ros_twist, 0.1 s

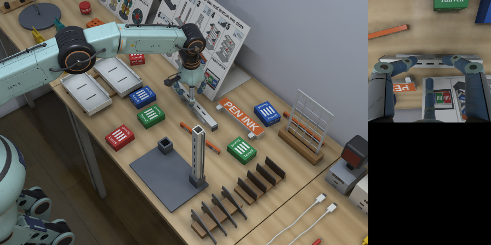R 647 -230 918, -1 0 -100, 58 81 0, 56, tips 0 -35 146, 31 18 146, -31 18 147. Base. Camera -11 -1009 2062, 39 48 -79, 77 -64 -1

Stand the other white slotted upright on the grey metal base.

twist: {linear: {x: 0.009, y: -0.005, z: -0.069}, angular: {x: -0.06, y: -0.06, z: -0.07}}
gripper: {position: 0.056}
thumb: {thumb_x: 0.000, thumb_y: 0.000, thumb_z: 0.000}
index: {index_x: 0.000, index_y: 0.000, index_z: 0.000}
middle: {middle_x: 0.000, middle_y: 0.000, middle_z: 0.000}
cmd_vel: {linear: {x: 0.000, y: 0.000}, angular: {z: 0.00}}
